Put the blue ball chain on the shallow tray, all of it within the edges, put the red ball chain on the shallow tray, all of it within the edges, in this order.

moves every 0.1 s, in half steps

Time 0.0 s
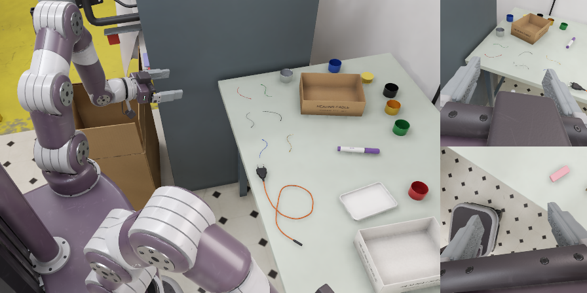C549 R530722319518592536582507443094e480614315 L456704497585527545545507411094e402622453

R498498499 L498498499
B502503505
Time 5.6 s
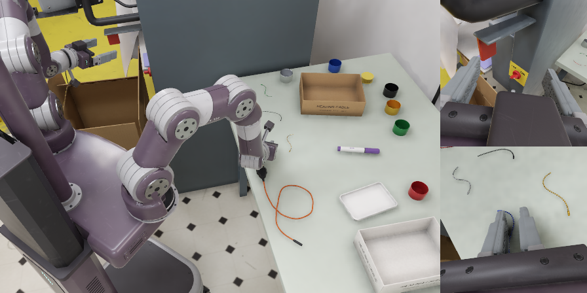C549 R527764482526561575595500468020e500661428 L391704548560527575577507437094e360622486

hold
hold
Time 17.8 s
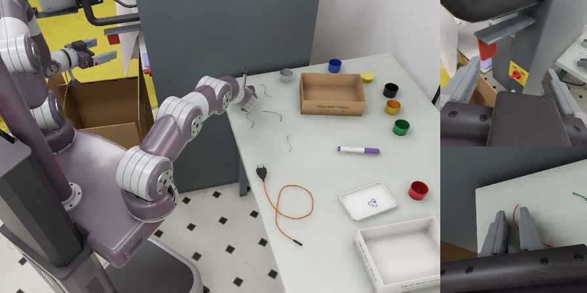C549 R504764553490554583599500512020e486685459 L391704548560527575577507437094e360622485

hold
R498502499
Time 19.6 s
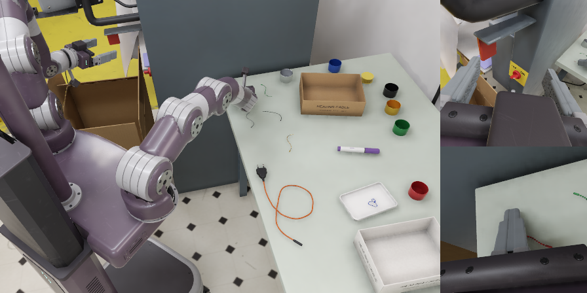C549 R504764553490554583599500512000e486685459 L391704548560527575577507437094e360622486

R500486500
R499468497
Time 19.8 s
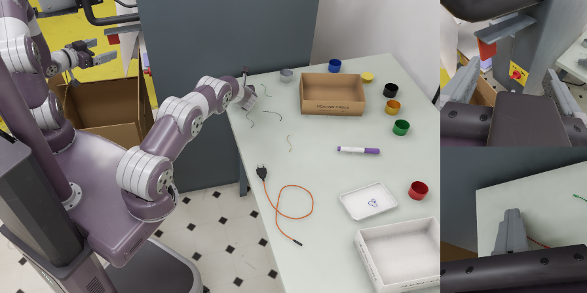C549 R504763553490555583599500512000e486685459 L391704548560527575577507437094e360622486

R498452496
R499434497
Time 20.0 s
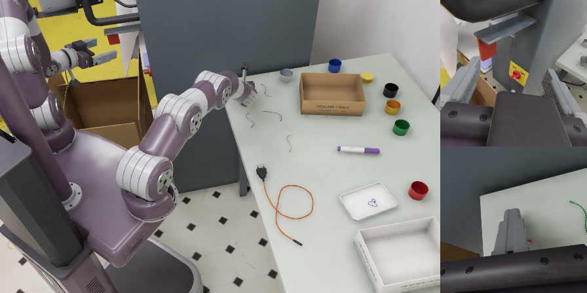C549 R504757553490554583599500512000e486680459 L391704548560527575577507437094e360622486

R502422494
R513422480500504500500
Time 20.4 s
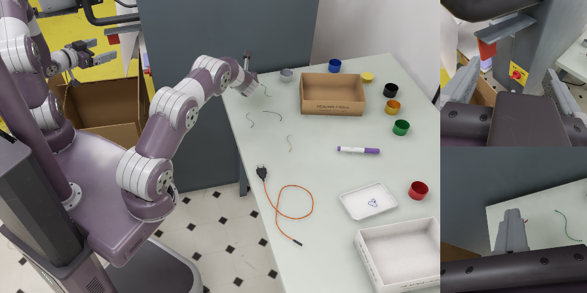C549 R506744549493554584600499508000e486665455 L391704548560527575577507436094e360622486

R540472438499514502500
R537486448499512502500
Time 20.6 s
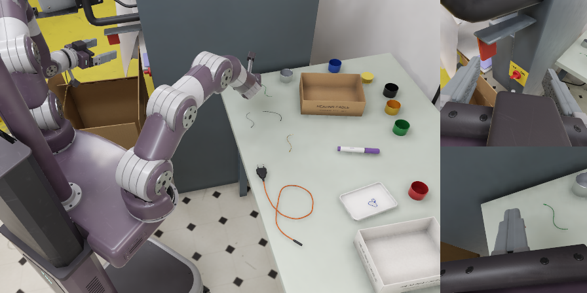C549 R511740542498554584600500502000e487660452 L391704548560527575577507436094e360622486

R527490463500510500500
R514496478
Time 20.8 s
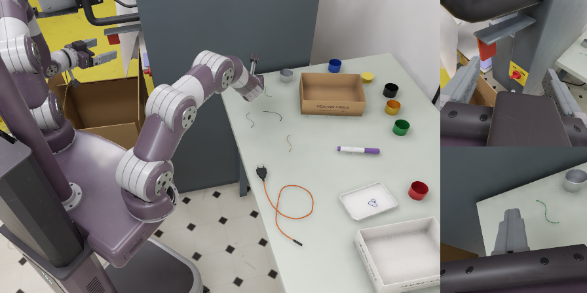C549 R514740539501554584600500499000e487658450 L391704548560527575577507437094e360622486

hold
hold
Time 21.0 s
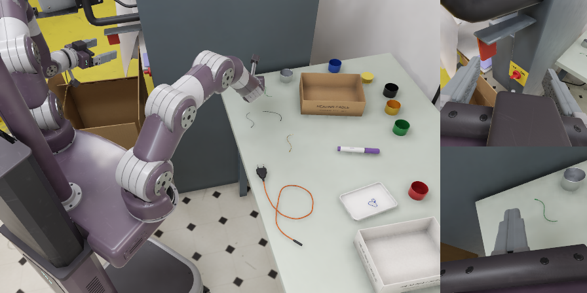C549 R514740538501555584600500499000e488657449 L391704548560527575577507437094e360622486

hold
hold
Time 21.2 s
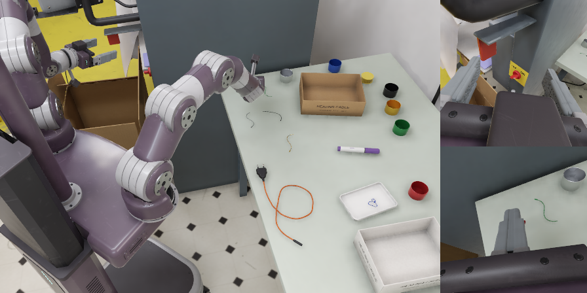C549 R514740538501555584600500499000e488657449 L391704548560527575577507437094e360622486

hold
R502498497
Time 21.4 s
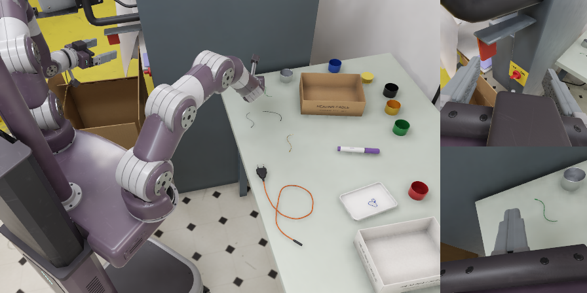C549 R514740538501555584600500499000e488657449 L391704548560527575577507437094e360622486

hold
hold
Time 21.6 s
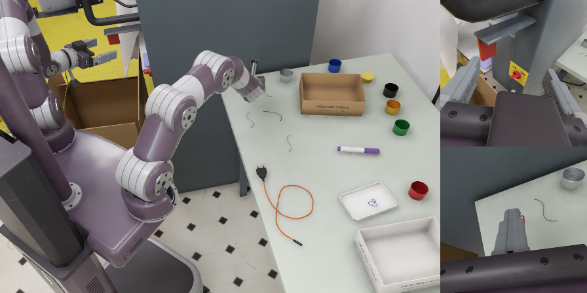C549 R514740538501555584600500499000e488657449 L391704548560527575577507437094e360622486

hold
hold
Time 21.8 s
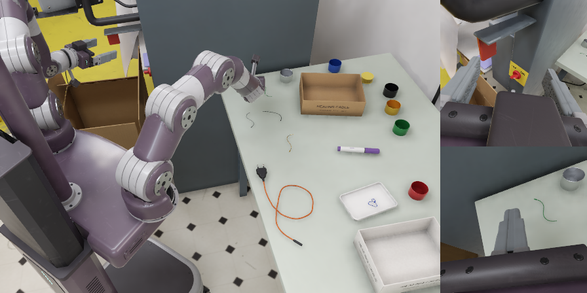C549 R514740538501555584600500499000e488657449 L391704548560527575577507437094e360622486

hold
hold
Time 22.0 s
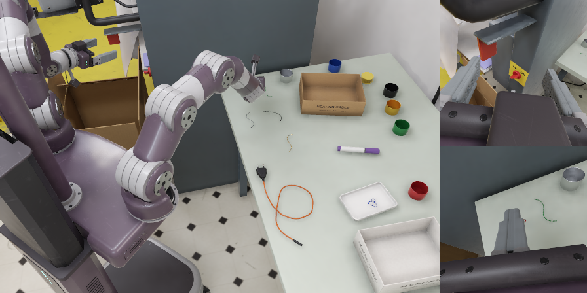C549 R514740538501555584600500499000e488657449 L391704548560527575577507437094e360622486

R499498497
hold
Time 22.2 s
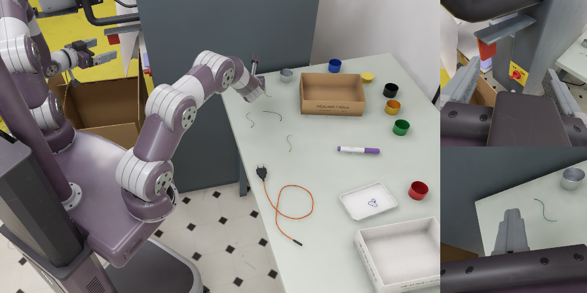C549 R514740538501555584600500499000e488657449 L391704548560527575577507437094e360622486

R507496486500504500500
R520496470500508500500
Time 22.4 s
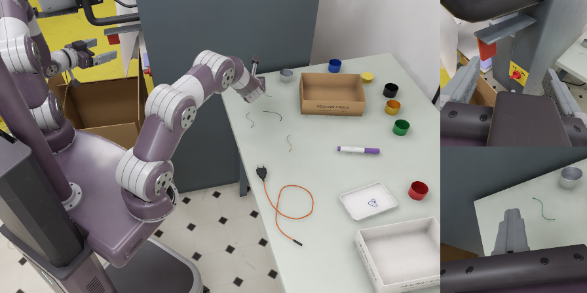C549 R515740537502555584600500498000e488657449 L391704548560527575577507437094e360622486

R538498446500514500500
R553498427502518501500
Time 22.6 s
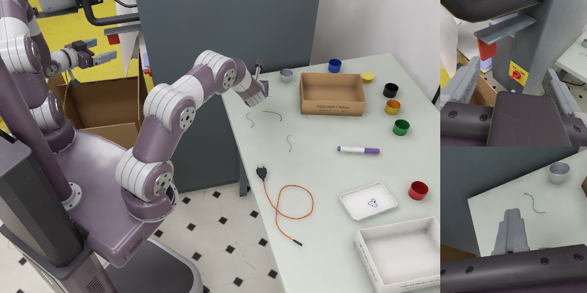C549 R520740530507555584600500492000e489655446 L391704548560527575577507436094e360622486

R564496413502522501500
R570498404500524500500
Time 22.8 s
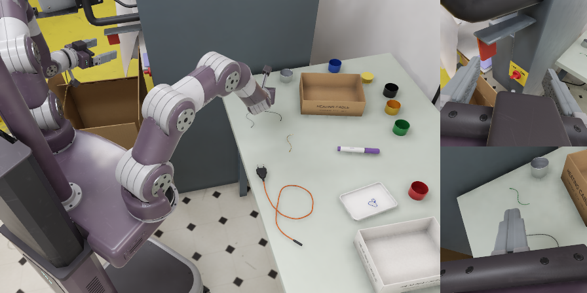C549 R525739524512554583599500486000e491653441 L391704548560527575577507436094e360622486

R569498402497526501500
R569498402497526501500
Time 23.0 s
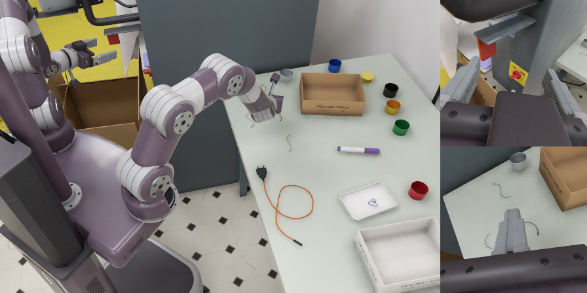C549 R534739511521555581597500475000e493651436 L391704548560527575577507436094e360622486

R569498402500526500500
R570498400500528500500
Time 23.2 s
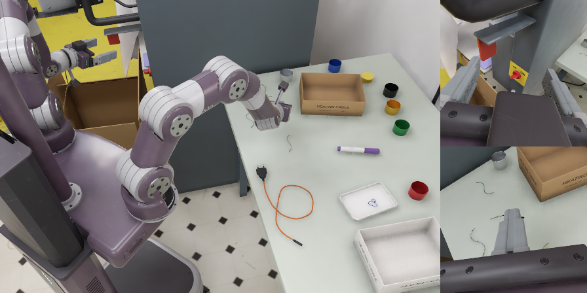C549 R541739501528555579594501466000e495649431 L391704548560527575577507436094e360622486

R570498400500528500500
R570498400500526500500
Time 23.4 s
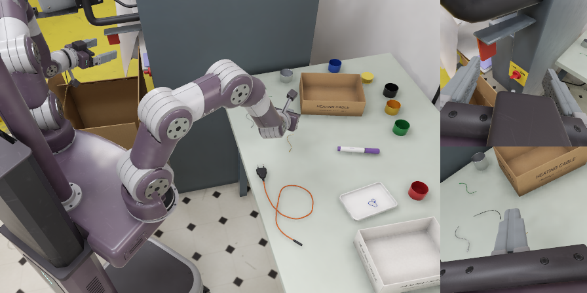C549 R548739491536554576590501457000e497648426 L391704548560527575577507436094e360622486

R572498401500526500500
R571498398497528501500
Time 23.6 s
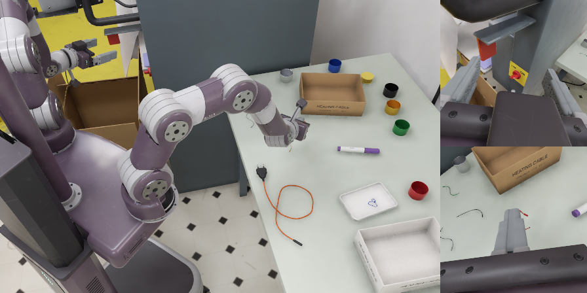C549 R555739481542555572586501449000e500647421 L391704548560527575577507436094e360622486

R568498399497528501500
R568496399500528500500
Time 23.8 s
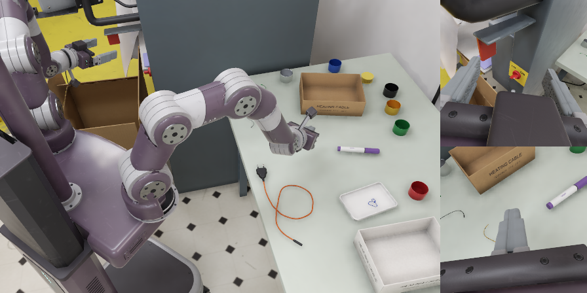C549 R562739471549555568581501441000e501647417 L391704548560527575577507436094e360622486

R570496400500528500500
R571496398498528499500
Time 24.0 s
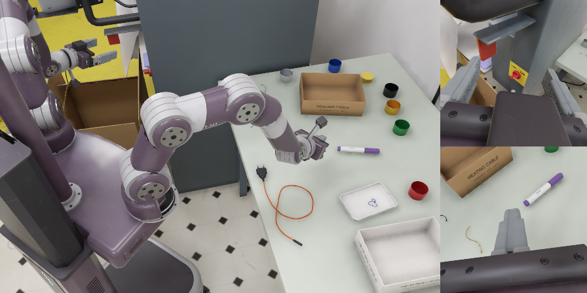C549 R570739460555555563575501433000e503647412 L391704548560527575577507436094e360622486

R569496397498528499500
R568496396500528500500
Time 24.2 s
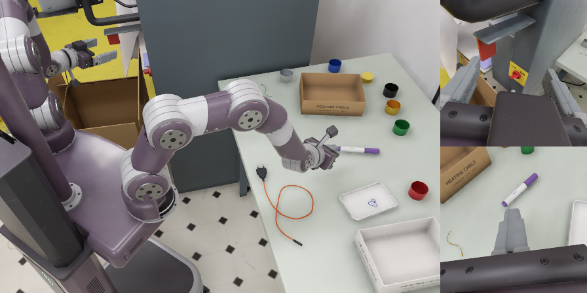C549 R577738450561555557568501427000e505647407 L391704548560527575577507436094e360622486

R568496396500528500500
R568496396500526500500
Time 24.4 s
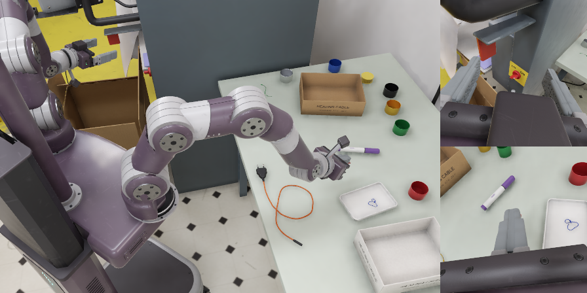C549 R584738440566555551561501421000e507648403 L391704548560527575577507436094e360622486

R566498400499526502500
R563506403497526501500
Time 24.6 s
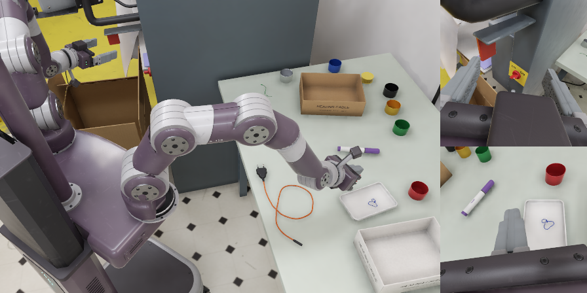C549 R591739429570556545554501416000e509649399 L391704548560527575577507436094e360622486

R549526425498520499500
R532550451498512499500
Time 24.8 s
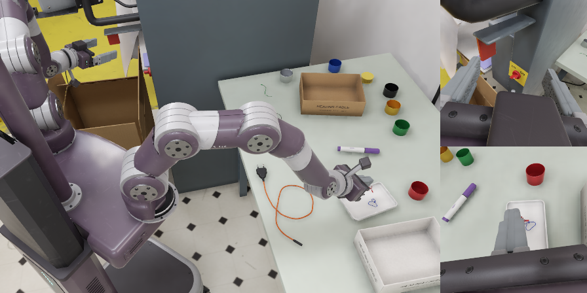C549 R595742423572556541549501413000e512652396 L391704548560527575577507436094e360622486

R514558475500506500500
R504550491
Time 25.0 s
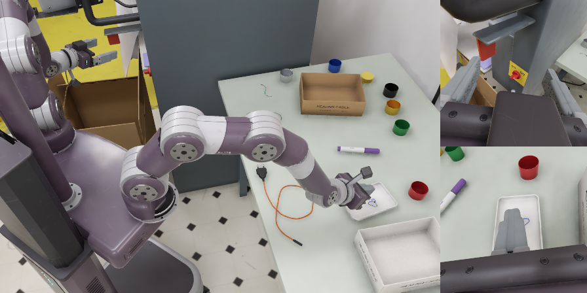C549 R597749421573556540547501412000e514657395 L391704548560527575577507436094e360622486

R498542496
R494538498
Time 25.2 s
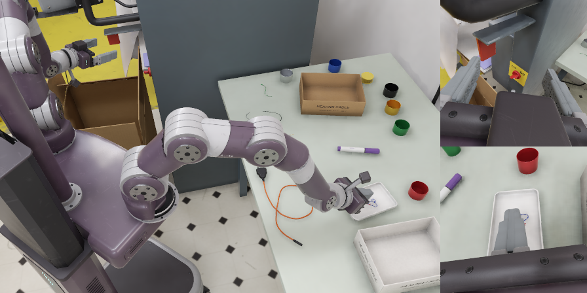C549 R596752421573556539547501412000e515661395 L391704548560527575577507437094e360622486

R494534498
R496534499
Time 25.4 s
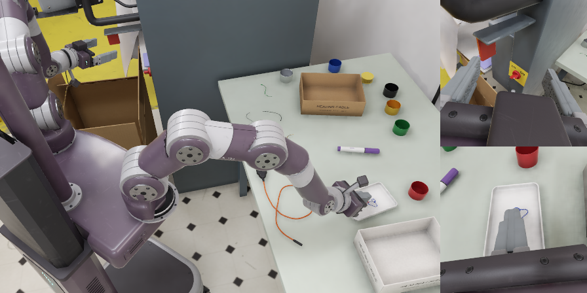C549 R596757420573556539547501412000e516664395 L391704548560527575577507437094e360622486

R497532498
R497532498
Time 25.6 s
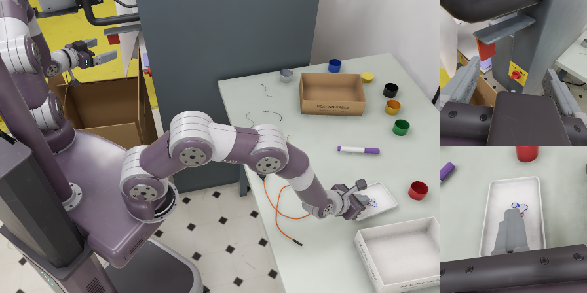C549 R596760420573556539547501412000e517668395 L391704548560527575577507437094e360622486

R497518498
hold
